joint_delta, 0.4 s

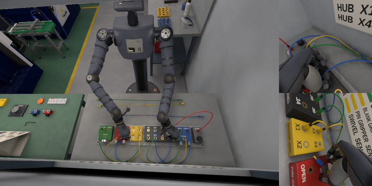R joints 66 18 -84 60 49 -40 3, 710 -85 65, 24 -24 -94, 71 71 0, 10, tips 17 29 107, 18 65 108, 6 43 74, -10 40 66, -22 39 59. L joints 48 9 -28 51 -11 -74 98, 739 264 70, 34 -12 -93, -33 -94 0, 9, tips 17 -30 106, 18 -64 108, 7 -44 75, -10 -40 66, -22 -39 59. Torso joints 805. Base. Camera 891 113 1053, -49 -8 -87, -4 100 -8

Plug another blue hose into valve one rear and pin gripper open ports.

R485487499470496522492501t500500500i500500500m500500500r500500500l500500500 L500493498467492529513501t500500500i500500500m500500500r500499500l500500500 B500500500
